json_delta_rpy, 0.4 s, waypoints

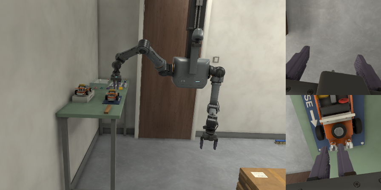R 98 -680 941, 0 0 -100, 6 -100 0, 19. L 450 108 583, 0 0 -100, 0 -100 0, 94. Base. Camera 1813 -384 1325, -97 -3 -25, -4 100 5

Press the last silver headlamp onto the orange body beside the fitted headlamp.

{"right": {"position": {"x": -0.1, "y": -0.3, "z": 63.7}, "rotation": {"roll": 0.4, "pitch": 0.0, "yaw": 0.0}, "grip": 0.63}, "left": {"position": {"x": 0.3, "y": -0.2, "z": -0.3}}}
